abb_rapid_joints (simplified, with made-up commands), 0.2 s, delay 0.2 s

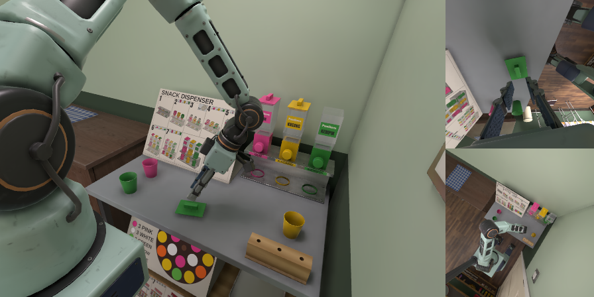R joints -18 50 -40 117 64 63 1, 398 12 90, -14 45 -88, -93 -36 -4, 34. Torso joints 389. Base. Camera -32 -270 506, 80 37 -48, 45 -89 5
MoveAbsJ [-18.2,50.4,-40.4,117.4,63.8,63.1,0.7], v10, fine, tool0;
g_MoveTo 34.0;
Set_torso [388.7];
Set_base [0.0,0.0,0.0];

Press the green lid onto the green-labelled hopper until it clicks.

MoveAbsJ [-15.6,53.9,-38.4,116.3,66.7,63.9,1.5], v80, fine, tool0;
